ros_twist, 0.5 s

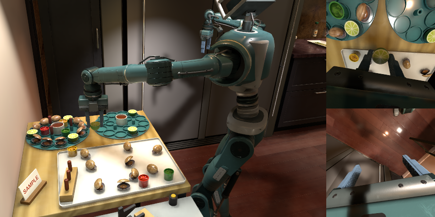R 324 -451 258, 0 0 -100, 0 100 0, 110. L 501 470 104, -1 1 -100, -83 -56 0, 41. Base. Camera -159 1307 671, 36 -83 -42, -91 -41 4

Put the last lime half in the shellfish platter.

right_twist: {linear: {x: 0.000, y: 0.000, z: 0.000}, angular: {x: 0.00, y: 0.00, z: 0.00}}
right_gripper: {position: 0.110}
left_twist: {linear: {x: 0.128, y: -0.207, z: -0.016}, angular: {x: 0.00, y: 0.00, z: 0.12}}
left_gripper: {position: 0.038}
cmd_vel: {linear: {x: 0.000, y: 0.000}, angular: {z: 0.000}}
